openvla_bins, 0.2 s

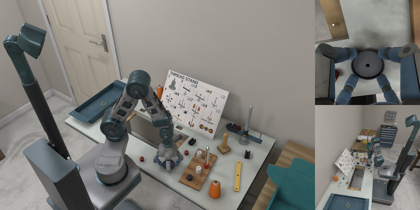R 61 317 1454, 7 76 65, -3 65 -76, 63, tips 0 -40 157, 41 0 157, 0 42 158, -41 0 157. Base. Camera 1206, -7 -76 -65

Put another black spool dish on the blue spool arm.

128 128 128 128 128 128 76 128 128 128 127 128 127 128 127 128 128 128 128 128 128 128
